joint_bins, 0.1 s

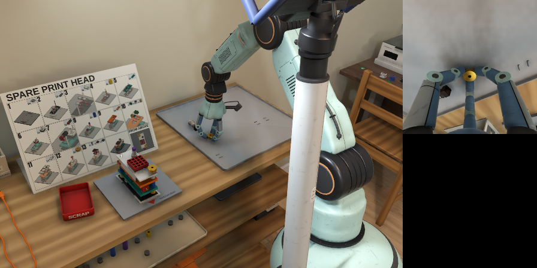R joints 7 31 99 2 41 -125, 489 -64 20, 0 0 -100, -46 89 0, 23, tips 0 -20 147, 16 10 147, -17 10 147. Torso joints 251. Base. Camera -354 725 826, 61 -54 -57, -63 -77 6

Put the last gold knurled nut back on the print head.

128 128 128 128 128 128 14 128 130 126 125 126 126 128 129 126 128 128 128 128
